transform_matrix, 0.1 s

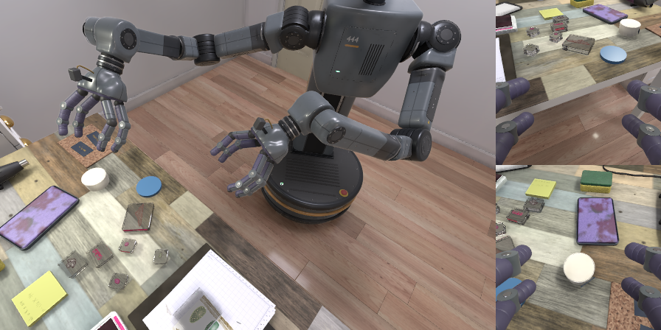R 607 -723 139, 71 -19 -68, -26 -97 0, 103, tips 22 -61 176, 22 61 176, -22 61 176, -22 -62 176. L 606 -362 84, 46 -73 -50, -84 -54 0, 108, tips 22 63 176, 22 -64 176, -22 -63 176, -22 63 176. Camera 1015 -267 609, -64 -7 -77, -15 99 4
right matrix: 0.660 -0.259 0.705 0.607 -0.175 -0.966 -0.190 -0.723 0.730 0.002 -0.683 0.139; gripper: 0.103; thumb: 0.022 -0.061 0.176; index: 0.022 0.061 0.176; middle: -0.022 0.061 0.176; ring: -0.022 -0.062 0.176
left matrix: 0.268 -0.845 0.464 0.606 -0.427 -0.535 -0.729 -0.362 0.864 -0.003 -0.504 0.084; gripper: 0.108; thumb: 0.022 0.063 0.176; index: 0.022 -0.064 0.176; middle: -0.022 -0.063 0.176; ring: -0.022 0.063 0.176

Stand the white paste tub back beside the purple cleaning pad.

done
